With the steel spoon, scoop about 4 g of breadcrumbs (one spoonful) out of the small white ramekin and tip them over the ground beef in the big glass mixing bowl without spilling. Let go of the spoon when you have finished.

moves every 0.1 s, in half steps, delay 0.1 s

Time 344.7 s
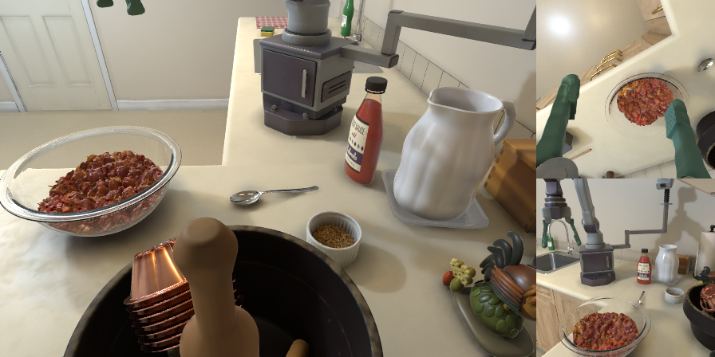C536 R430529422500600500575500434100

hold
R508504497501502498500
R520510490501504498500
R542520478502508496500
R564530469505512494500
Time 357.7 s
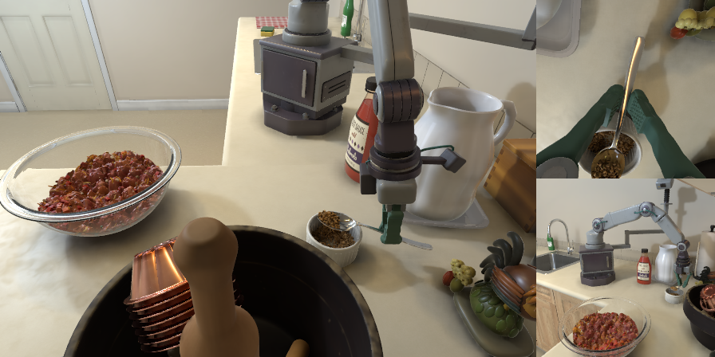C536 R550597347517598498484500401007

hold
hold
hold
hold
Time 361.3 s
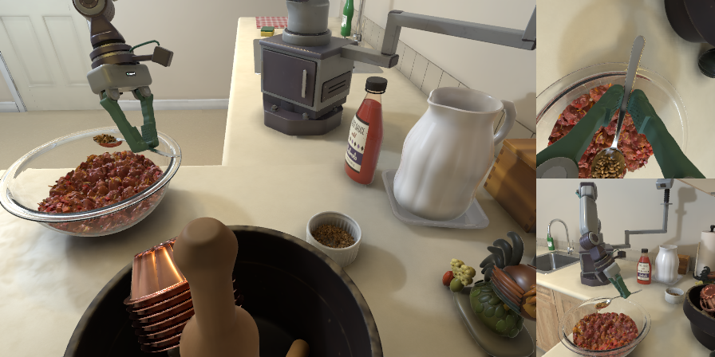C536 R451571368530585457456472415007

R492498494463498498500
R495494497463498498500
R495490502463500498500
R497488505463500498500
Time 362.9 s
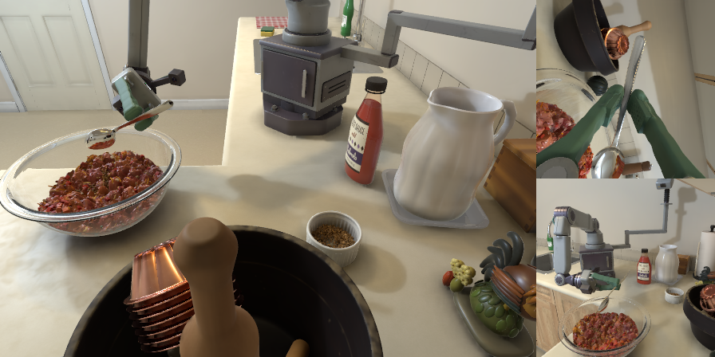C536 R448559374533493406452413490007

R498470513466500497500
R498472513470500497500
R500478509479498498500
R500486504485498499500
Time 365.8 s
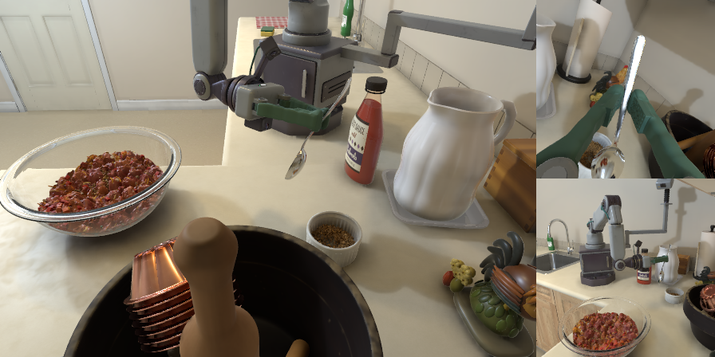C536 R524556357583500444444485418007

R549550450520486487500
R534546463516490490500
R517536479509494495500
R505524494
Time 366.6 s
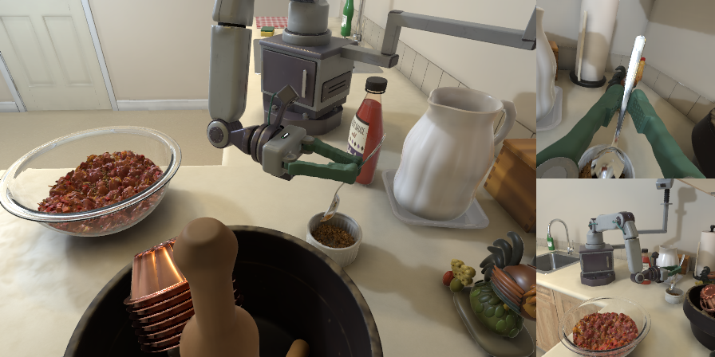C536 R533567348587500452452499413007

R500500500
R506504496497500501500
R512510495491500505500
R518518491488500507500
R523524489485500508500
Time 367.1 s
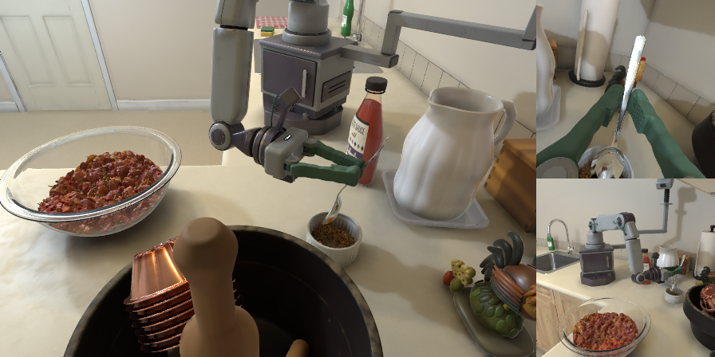C536 R534568348588500452452495413007

R522526491482500509500
R519528494484500510500
R512530495488502507500
R504530497
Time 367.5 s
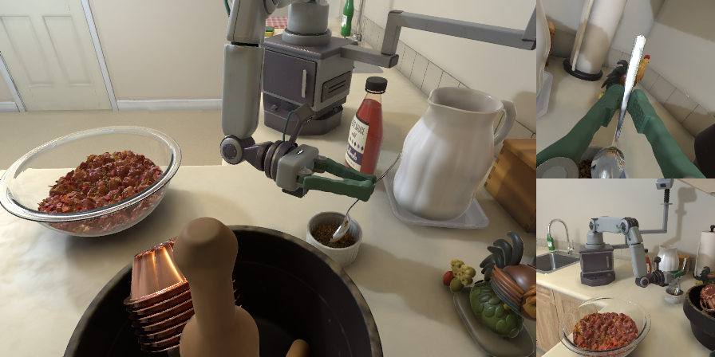C536 R539575346588500452453480414007

R493522505499500502500
R483512512
R479504516503500499500
R479496516506500496500
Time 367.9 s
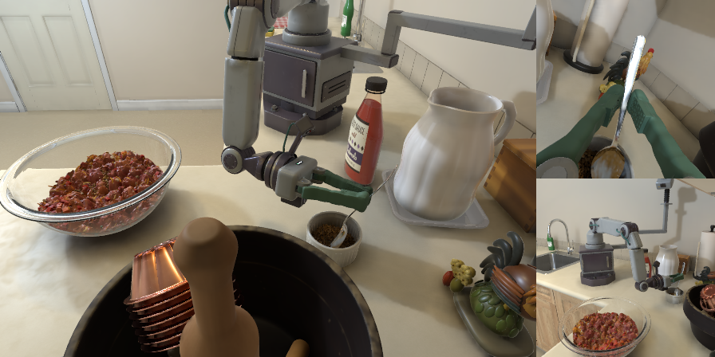C536 R537579347587500451453478415007

R486486506512500493500
R493480496518500491500
R501480489521498488500
R508486484522500486500
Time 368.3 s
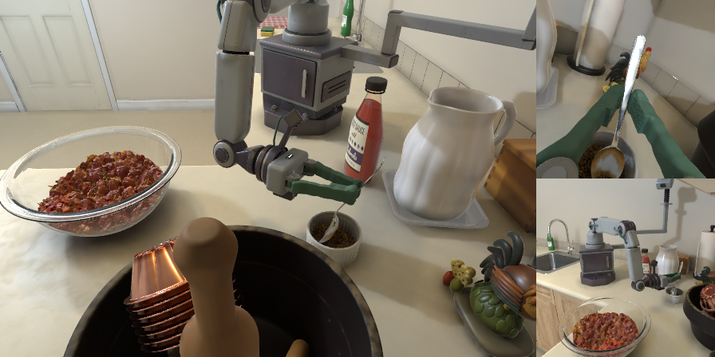C536 R534576348587500451452488413007

R515494483525500485500
R517500484528500485500
R514508485522500486500
R510516489516502490500
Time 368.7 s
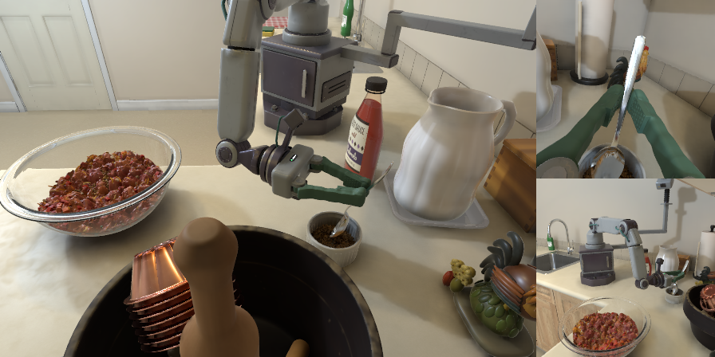C536 R537575344588500452452513413007

R501520498509502495500
R491518505
R479510507499500502500
R473502509496500503500
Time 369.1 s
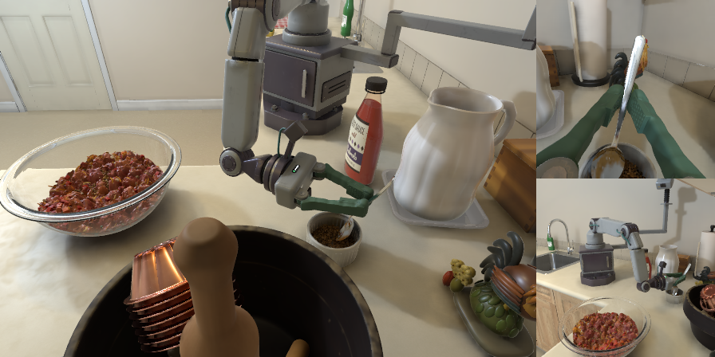C536 R537578344587499451452519414007

R478494509491500505500
R487488509488498507500
R502482505485498508500
R517478502485500508500
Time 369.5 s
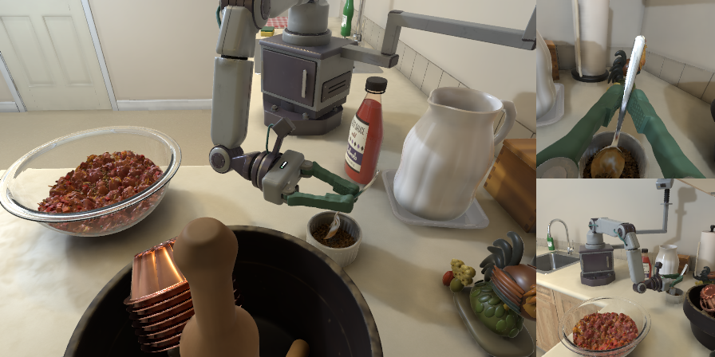C536 R533577346588500452452511413007

R527484495486500506500
R530494488488500505500
R527500486494500504500
R519500489496500503500
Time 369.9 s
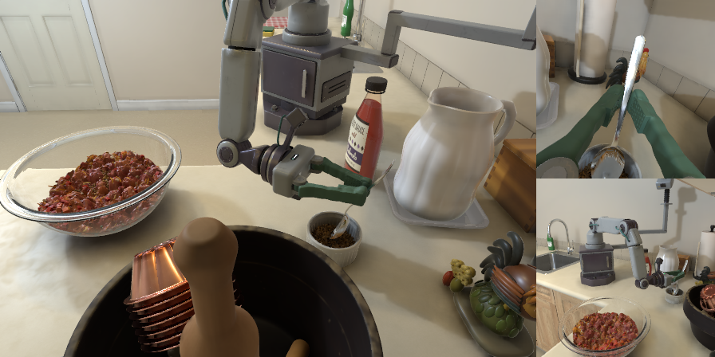C536 R538574344588500452452500412007

R509500495
hold
R500500500
hold
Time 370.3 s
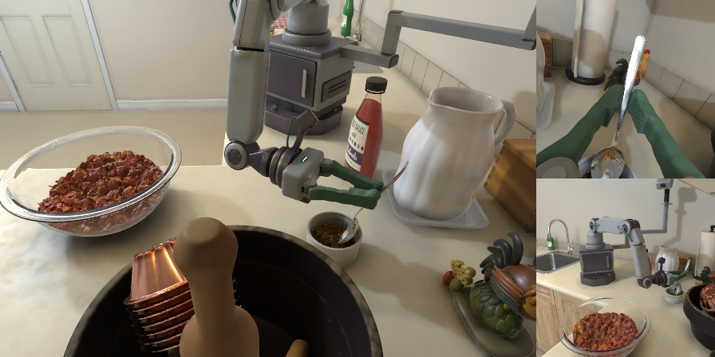C536 R540574344588500452452499412007

R500500500
R500506500
R500514500
R499518502
R496520503503500504500
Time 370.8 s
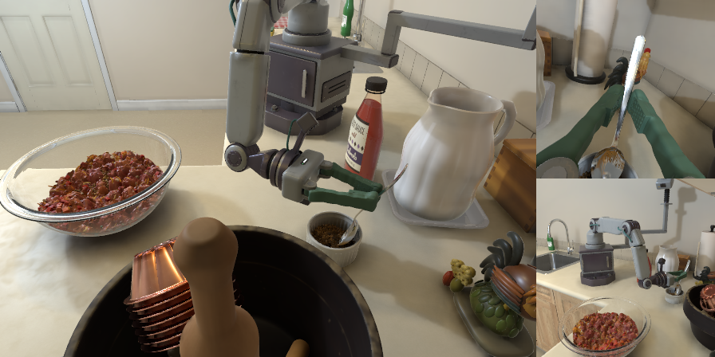C536 R540576344588500452452499412007

R491516505505500509500
R488510507505500512500
R488508507506500514500
R490510506508500515500
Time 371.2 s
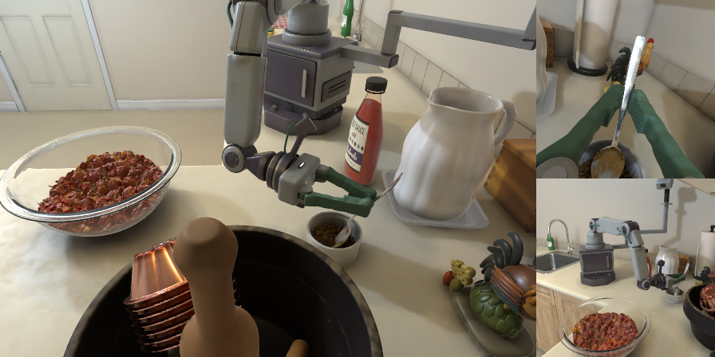C536 R539579345587506452452499412007

R492512503511500519500
R495512502513500520500
R504514497512500521500
R512518493514500527500
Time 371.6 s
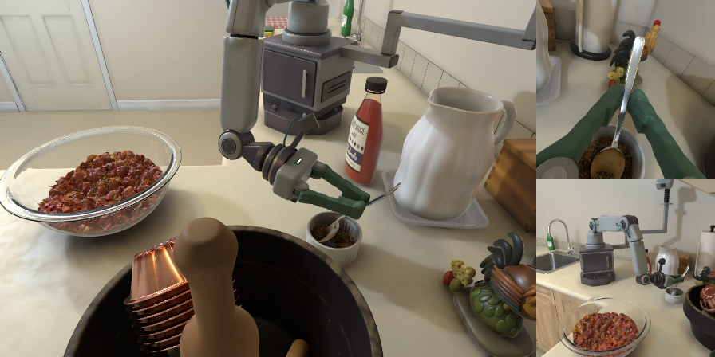C536 R537581345586521453452499412007

R518520491515500529500
R520522490516500530500
R520524490517500528500
R519524489517500528500
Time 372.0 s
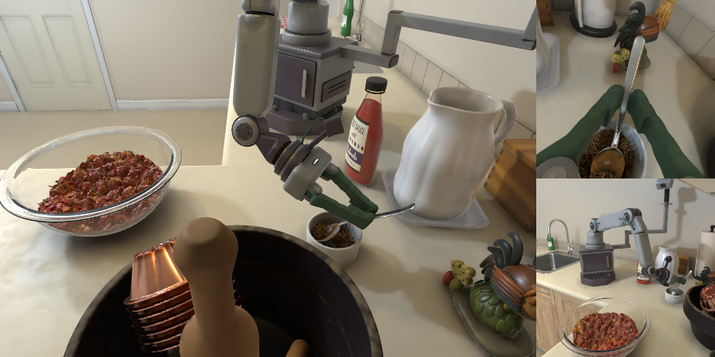C536 R541587343578547458452499412007

R516524490516500530500
R515524492515500529500
R513520495514496527500
R512516497513494524500
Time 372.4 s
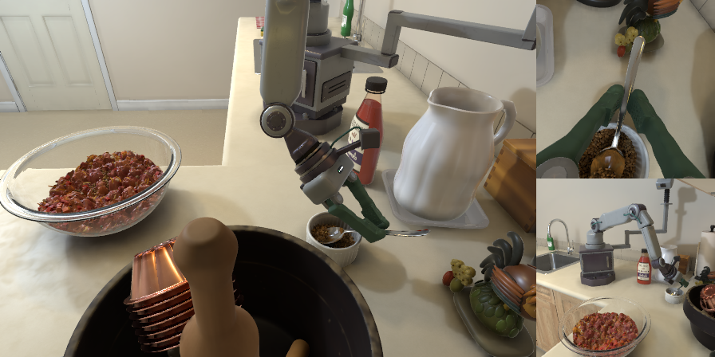C536 R545592341565567465453500412007

R512512499511492523500
R510510503511490523500
R509508504511490523500
R508508506509490522500
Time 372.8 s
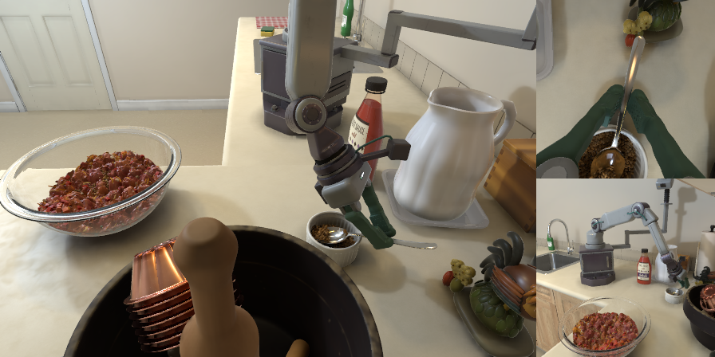C536 R547595342554580476459500409007

R508510506509488522500
R508510506509488522500
R507510508510488525500
R506508510508488524500
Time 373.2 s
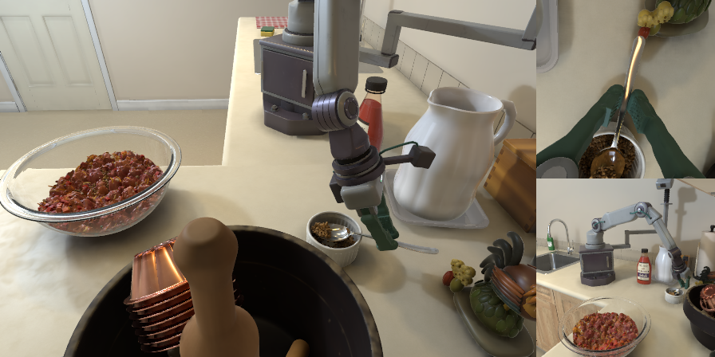C536 R549597343541590486468500405007

R505506509507486523500
R504504511507486521500
R502500510506486521500
R502496510503488517500
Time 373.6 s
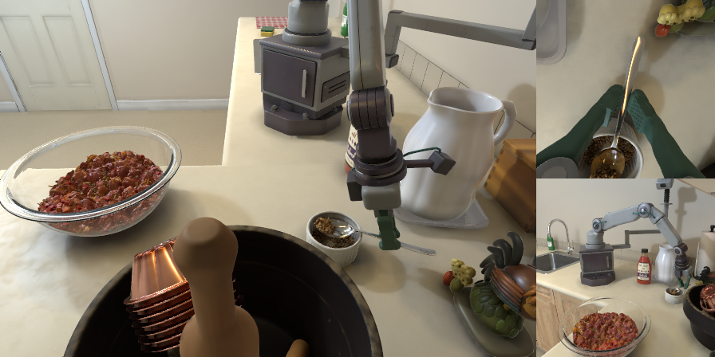C536 R550598345526596495478501402007

R503494508503490512500
R501496507502492510500
hold
R500500500502498501500
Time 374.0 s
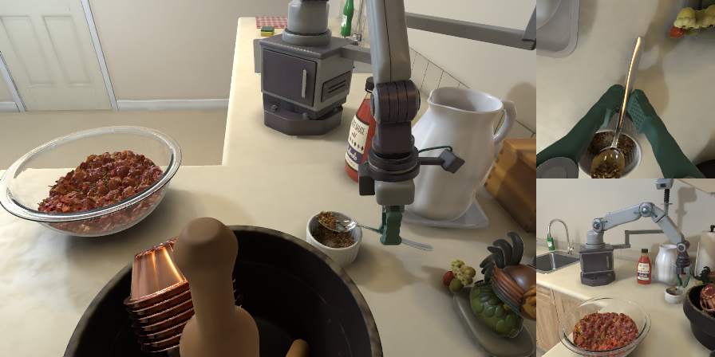C536 R550597347517598497485500401007

hold
R500500500500500500500
hold
hold
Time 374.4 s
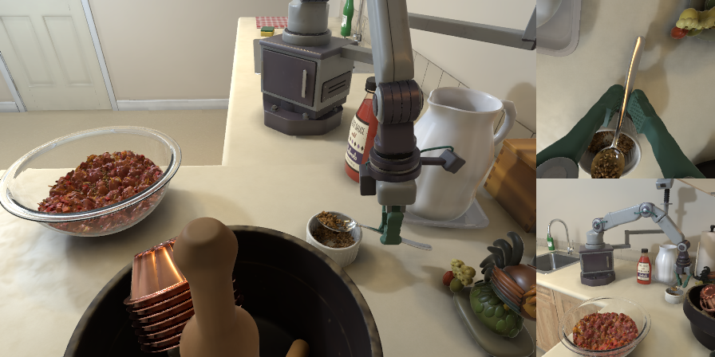C536 R550597347517598498485501401007

hold
hold
hold
hold
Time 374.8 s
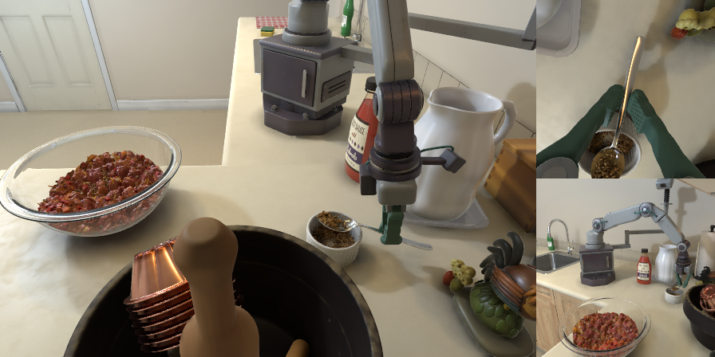C536 R550597347518598498485501401007

R497494501
R492488503
R479480507
R464470509500502500500
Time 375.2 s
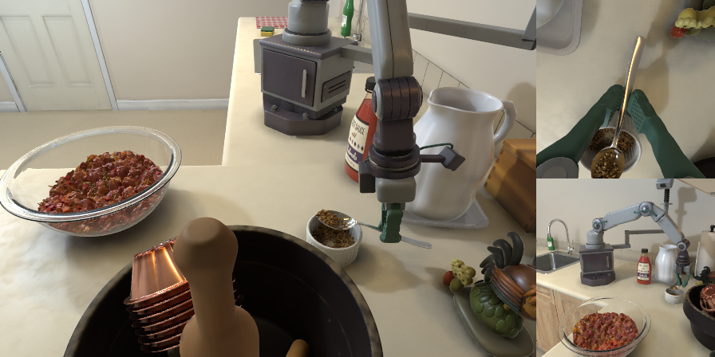C536 R549596347518598498485500401007

R445466513500504500500
R430468517500506500500
R421470521501508498500
R415470523501508498500
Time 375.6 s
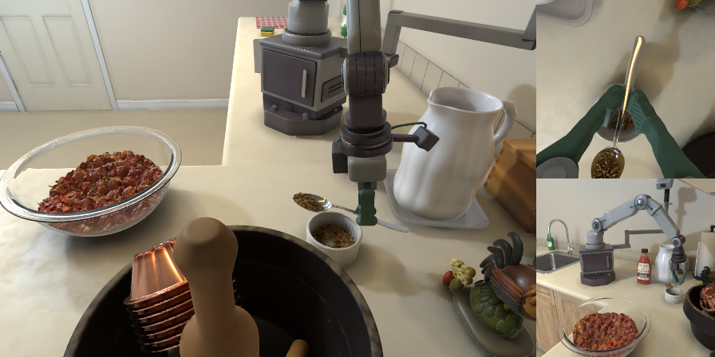C536 R536588350518598497482500402007

R413470522500508500500
R413472522502508501500
R412474521502508501500
R412476521500508500500
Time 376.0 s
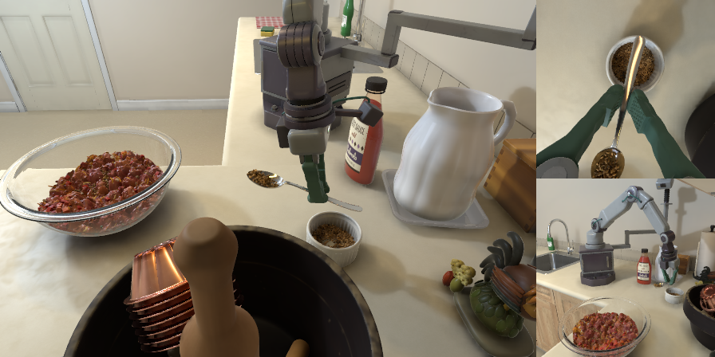C536 R516582355519598496475500403007

R411478523500508500500
R411478523500508500500
R411480523501508498500
R411482523501508498500
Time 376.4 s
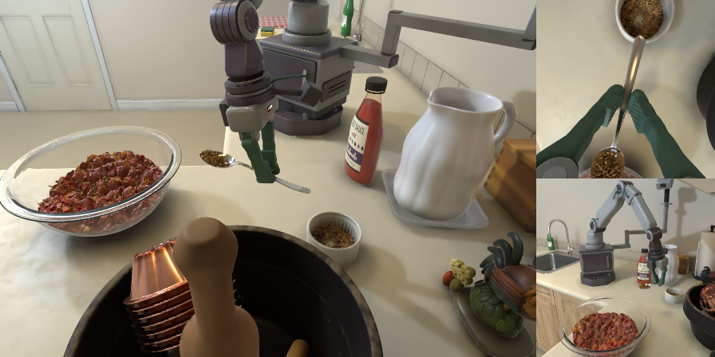C536 R497577360520598494469500405007

R409482522500508500500
R409484522500508500500
R411486523500508500500
R411488523500508500500
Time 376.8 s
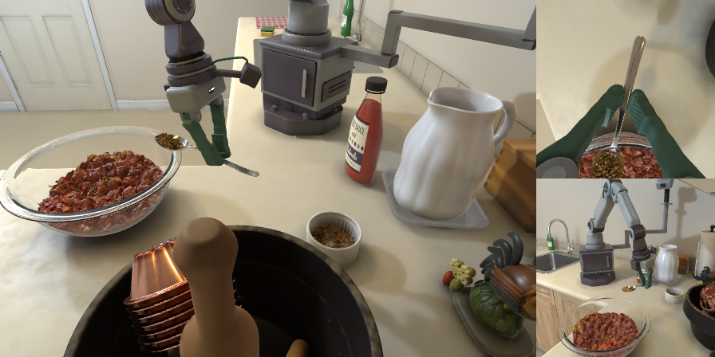C536 R476573365521598492464501407007

R412490521498508499500
R417492520496508498500
R433494514490506497500
R451498505482502496500
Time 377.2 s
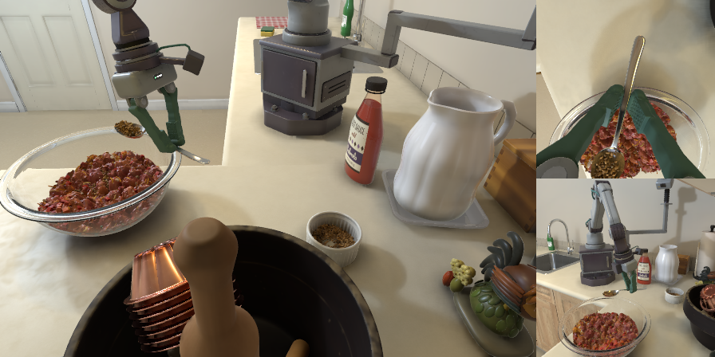C536 R458571370522597489458499409007

R470502497475500492500
R485504490469500491500
R488502488464500491500
R488500488464500491500
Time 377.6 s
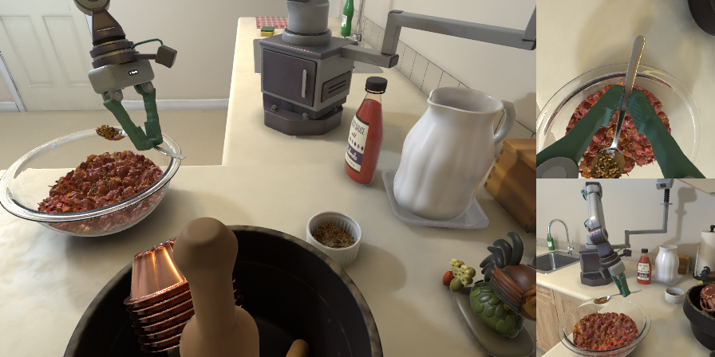C536 R452571369527592472457485411007

R489502490465500494500
R490502493463498498500
R491498496463498498500
R493494496463500498500
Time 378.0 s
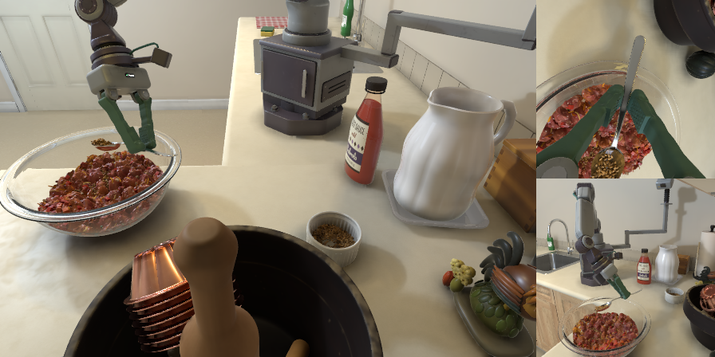C536 R449571367531578446457461419007

R496490500463500498500
R497488505463500498500
R499488506463500498500
R498488508462500497500
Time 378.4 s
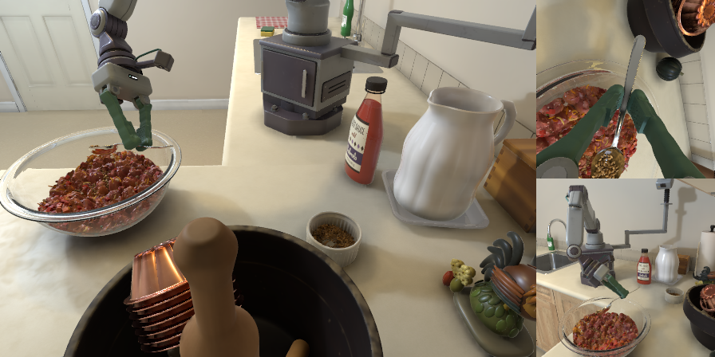C536 R448569368532560426455441433007

R498488508461500499500
R500488509462500499500
R501486512463500498500
R501486512463498498500
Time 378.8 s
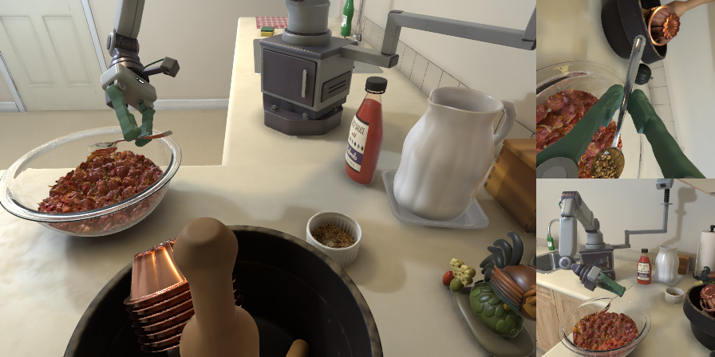C536 R448567370532536412454425453007

R499484511463498498500
R498480513463500498500
R498478513463500498500
R500476513463500498500
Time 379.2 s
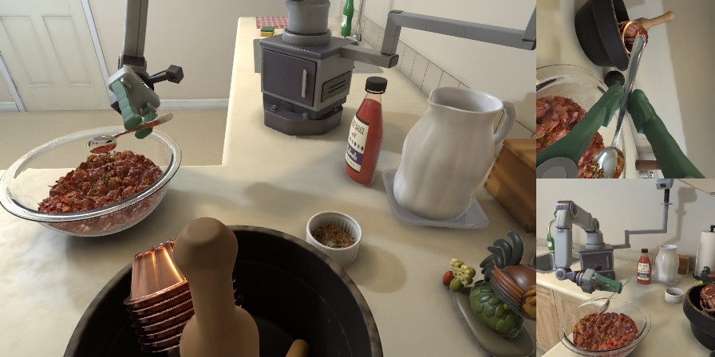C536 R448563372533513406453416472007

R500472513463500498500
R500468513464498496500
R498468513466498497500
R499472511470500499500
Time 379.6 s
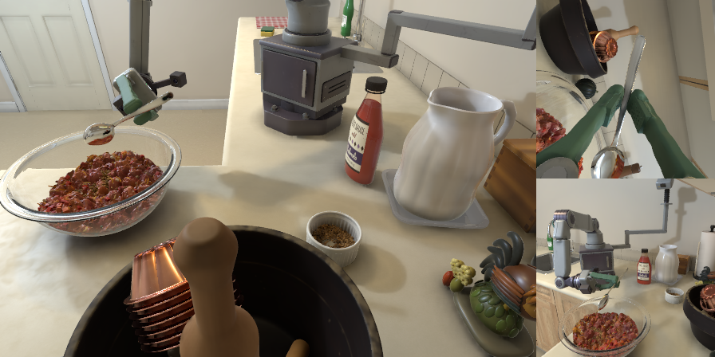C536 R448556375533483407451413499007

R500480509479500498500
R502486505487500498500
R501494503494500499500
hold
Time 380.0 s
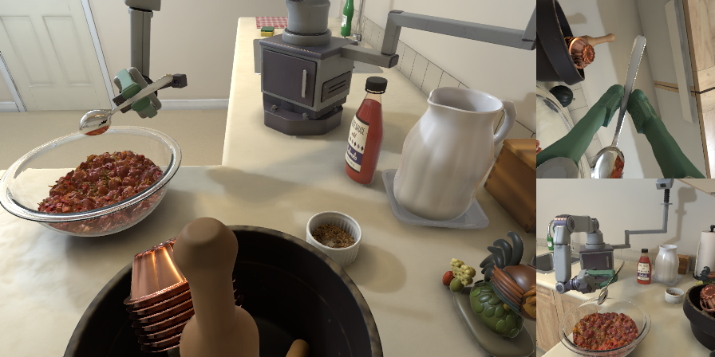C536 R448552377533470411451414511007

hold
hold
hold
R513494502502498496500
R531488504506496492500
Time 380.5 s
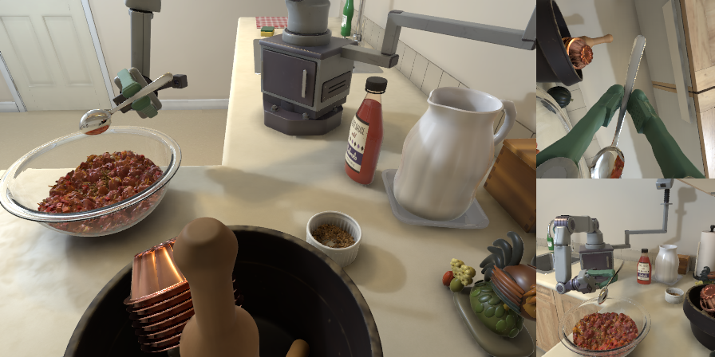C536 R448552377533469411450414511007

R556480505513492486500
R576472508518490482500
R591470509521488479500
R599472506523484476500
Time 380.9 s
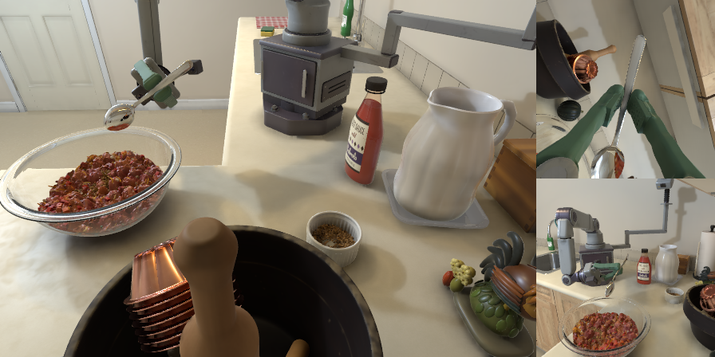C536 R462547379534475409440420499007

R600478500522484473500
R598484495524484474500
R596490486524484474500
R593498478524484474500
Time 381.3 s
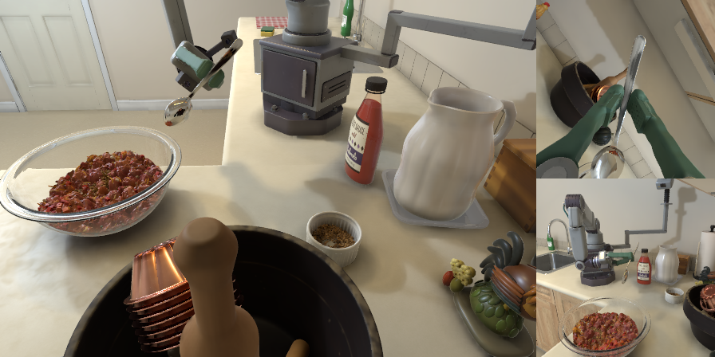C536 R484543378540484410426436479007

R592508471523486476500
R589516463523486476500
R584526454524486474500
R581534448524486474500
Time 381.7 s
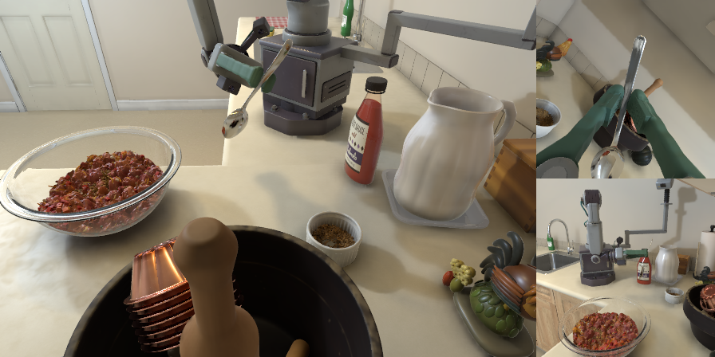C536 R504545371547492412419456461007

R580540441524486474500
R577546437525486476500
R572548435522488477500
R565552436522490477500
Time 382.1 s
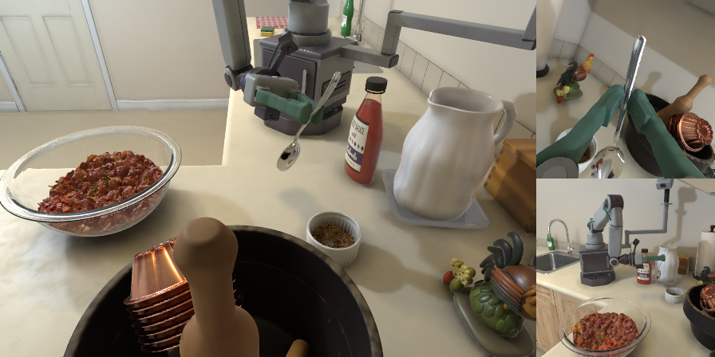C536 R519553360555497416418478447007

R550552447518492482500
R534548461512494488500
R518536477508498493500
R506522492504500497500
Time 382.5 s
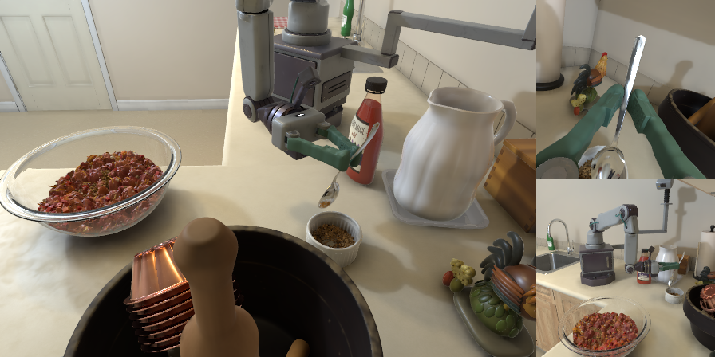C536 R531564348560499420420497440007

R501512498
hold
hold
hold
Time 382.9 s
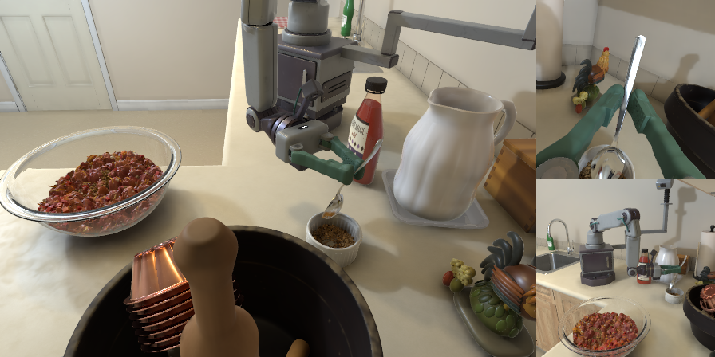C536 R532567347560500420420499440007

R499502497499502502500
R501504494497506505500
R504508491495512506500
R508510488494516508500
R507510486496516509500
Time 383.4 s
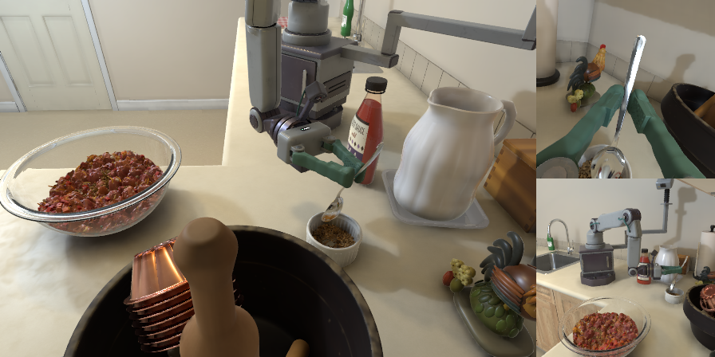C536 R532568345555500416417494445007

R505510485496516509500
R502512487493516510500
R501514489495516511500
R501514489495518511500
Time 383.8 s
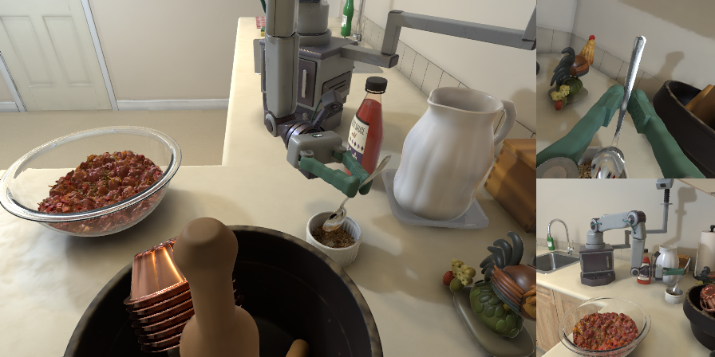C536 R533571342544500410411485456007

R501514489495518511500
R500518491497518512500
R500518491497516510500
R500520496
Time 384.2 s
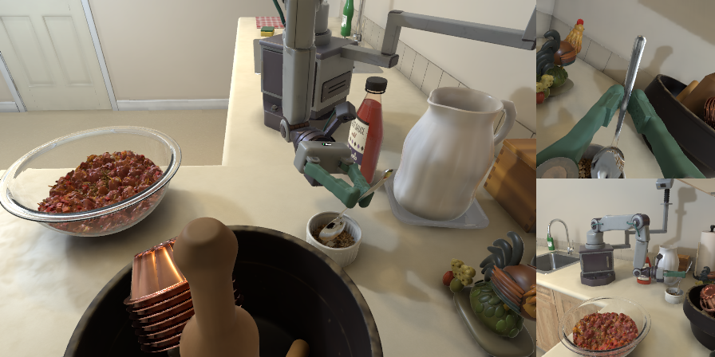C536 R533575340532500405408476469007

R498524504499504502500
R496516513
R497508521501500498500
R496500522503498495500
